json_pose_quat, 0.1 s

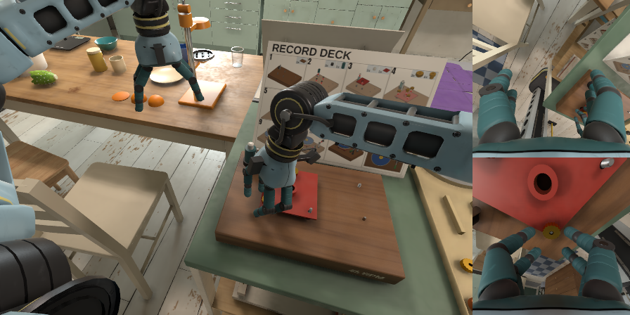R 394 116 82, -16 14 -98, -68 -73 1, 41, tips 19 -31 131, 19 27 131, -19 25 130, -19 -25 130. L 468 380 214, -1 0 -100, 71 -70 -1, 112, tips 19 66 131, 19 -66 131, -19 -66 131, -19 66 131. Base. Camera 126 39 492, 62 31 -72, 45 -89 0
{"right": {"position": [0.394, 0.116, 0.082], "rotation": [0.035, -0.926, 0.363, 0.097], "gripper": 0.041, "thumb": [0.019, -0.031, 0.131], "index": [0.019, 0.027, 0.131], "middle": [-0.019, 0.025, 0.130], "ring": [-0.019, -0.025, 0.130]}, "left": {"position": [0.468, 0.380, 0.214], "rotation": [0.003, -0.923, -0.385, 0.002], "gripper": 0.112, "thumb": [0.019, 0.066, 0.131], "index": [0.019, -0.066, 0.131], "middle": [-0.019, -0.066, 0.131], "ring": [-0.019, 0.066, 0.131]}, "base": [0.000, 0.000, 0.000]}

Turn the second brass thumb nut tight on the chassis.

{"right": {"gripper": 0.038, "thumb": [0.019, -0.027, 0.132], "index": [0.019, 0.027, 0.130], "middle": [-0.019, 0.026, 0.130]}}
